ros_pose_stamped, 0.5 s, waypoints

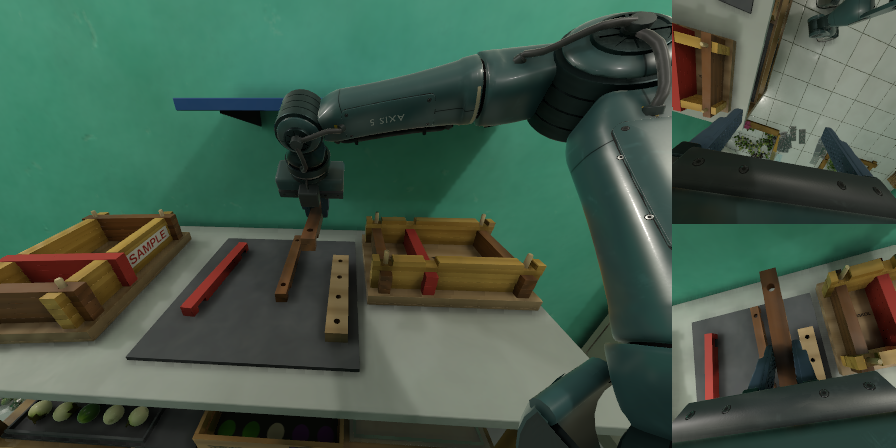R 539 -173 1034, 47 -23 -85, -44 -90 -1, 23. L 400 422 1156, 0 -1 -100, -94 34 0, 110. Base. Camera 113 -36 1239, 81 -34 -47, -39 -92 0
right_pose: {position: {x: 0.5395, y: -0.1731, z: 1.0337}, orientation: {x: 0.936, y: -0.220, z: 0.267, w: 0.060}}
right_gripper: {position: 0.0232}
left_pose: {position: {x: 0.4005, y: 0.4222, z: 1.1558}, orientation: {x: 0.576, y: -0.818, z: 0.004, w: 0.002}}
left_gripper: {position: 0.1100}
base: {forward: 0.0000, left: 0.0000, turn_left: 0.000}

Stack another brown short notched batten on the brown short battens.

right_pose: {position: {x: 0.4553, y: -0.3562, z: 1.0319}, orientation: {x: 0.937, y: -0.218, z: 0.267, w: 0.063}}
right_gripper: {position: 0.0003}
left_pose: {position: {x: 0.4006, y: 0.4222, z: 1.1558}, orientation: {x: 0.576, y: -0.818, z: 0.003, w: 0.002}}
base: {forward: 0.0000, left: 0.0001, turn_left: 0.000}
